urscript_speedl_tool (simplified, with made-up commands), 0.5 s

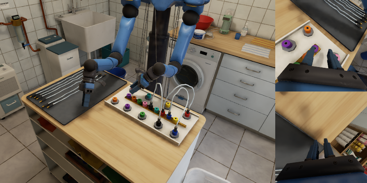R -261 752 868, -10 81 -58, 46 -48 -75, 21. L 4 747 1028, -68 73 6, 5 -3 100, 44. Base. Camera 820, 3 60 80, 100 -5 0

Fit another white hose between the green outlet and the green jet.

right: speedl(in_tool([-0.217, -0.165, -0.045, 0.22, -0.39, -0.76]), a=5)
right: rq_move(199)
left: speedl(in_tool([0.106, 0.048, 0.065, -0.19, 0.03, 0.26]), a=5)
left: rq_move(137)
set_base([0.000, 0.000, 0.000])
